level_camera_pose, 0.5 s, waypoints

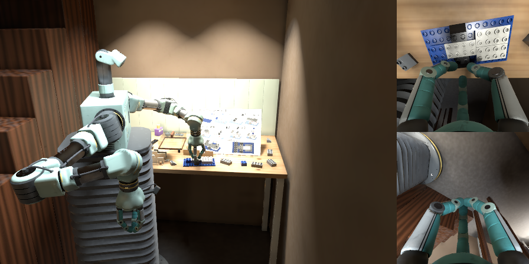R -222 642 843, 0 100 0, -2 0 -100, 0, tips 0 -6 146, 5 6 147, -8 5 147. L -20 754 1632, 1 100 9, 92 -4 39, 23, tips 0 18 147, 18 -10 147, -18 -11 146. Base. Camera 810, 0 34 94, 100 1 0
R444660461500600500498500400000t500500500i500500500m500500500 L495689658501600509592496539023t500500500i500500500m500500500 B500500500

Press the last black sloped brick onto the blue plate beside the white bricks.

R445660461500600500499500400000t500504499i496497498m504498498 L495689660501600503592498539004t500488500i491505500m507504500
